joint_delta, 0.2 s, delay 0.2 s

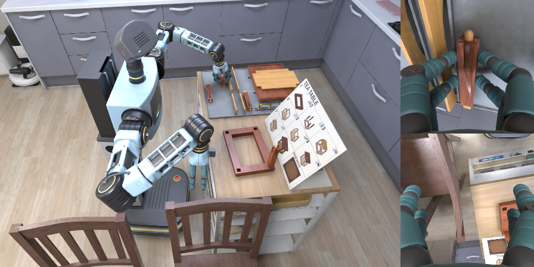R joints 1 98 30 123 -65 111 130, 326 -345 237, 0 0 -100, 0 100 0, 112, tips 19 -66 131, 19 66 131, -19 66 131, -19 -66 131. L joints 85 93 -93 119 -108 78 -140, 411 439 32, 20 17 -96, -96 -16 -22, 22, tips 19 19 131, 19 -19 131, -19 -19 131, -19 19 131. Torso joints 619. Base. Camera 369 -906 1076, -5 66 -75, 100 7 0

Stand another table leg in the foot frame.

R498504500498501497499500 L495497497494497493500481t500475487i500535480m500536479r500465480 B500500500
